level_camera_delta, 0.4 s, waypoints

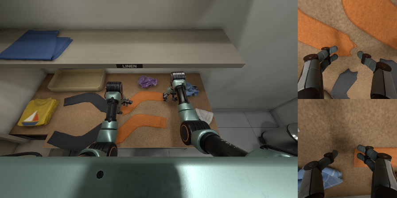R 163 713 440, 0 100 -1, -100 0 8, 47, tips 0 -33 146, 12 32 146, -12 32 146. L -180 706 361, 0 100 0, -31 0 -95, 48, tips 0 33 146, 12 -32 147, -12 -32 147. Base. Head 0 58. Camera 1563, 0 85 53, 100 0 0

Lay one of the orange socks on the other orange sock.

R463508537500502500501t500500500i500500500m500500500 L502513510500535499501t500500500i500500500m500500500 B500500500 E500500
